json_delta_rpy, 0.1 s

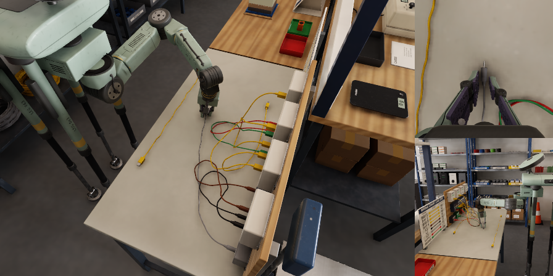R 574 187 821, -14 16 -98, 96 24 -10, 21. Base. Camera 882 -548 1664, -23 56 -79, 92 38 0

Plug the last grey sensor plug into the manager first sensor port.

{"arm": {"grip": 0.18}}
